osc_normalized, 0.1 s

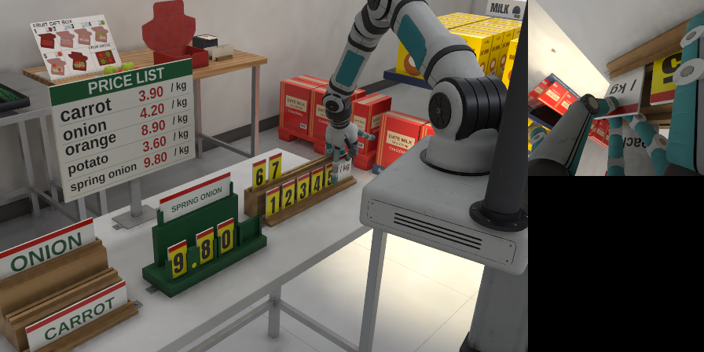R 523 -476 102, 4 -44 -90, 99 -12 10, 4, tips 0 -8 146, 109 -35 133, 7 9 146, -6 8 147, -105 -34 136. Base. Camera -180 1033 809, 50 -75 -43, -82 -57 2

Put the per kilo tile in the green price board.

[-0.001, -0.002, 0.096, 0.000, 0.000, 0.000, 1.00, 0.000, 0.000, 0.000, 0.000, 0.000, 0.000, 0.000, 0.000, 0.000, 0.000, 0.000, 0.000, 0.000, 0.000, 0.000, 0.000, 0.000, 0.000]
